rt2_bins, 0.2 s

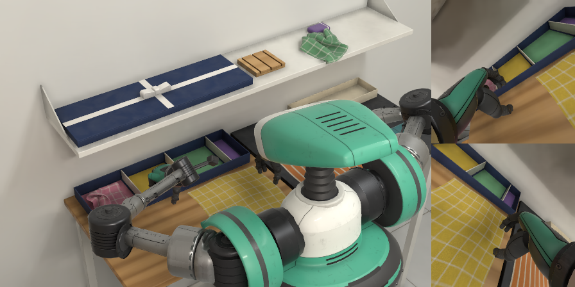R 506 -239 840, 0 0 -100, 100 0 0, 50, tips 15 14 125, 24 79 125, 6 79 126, -10 41 65, -21 39 59. L 587 68 857, 14 -1 -99, -99 0 -14, 51, tips 15 -14 125, 23 -80 125, 6 -80 125, -10 -40 66, -21 -39 60. Base. Camera -683 749 2119, 66 -44 -60, -55 -83 0

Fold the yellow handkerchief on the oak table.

0 128 128 128 128 128 128 122 128 128 128 128 128 128 128 128 128 128 128 128 128 128 128 102 90 120 129 140 128 120 128 128 128 128 128 128 128 128 128 128 128 128 128 128 128 128 128 128
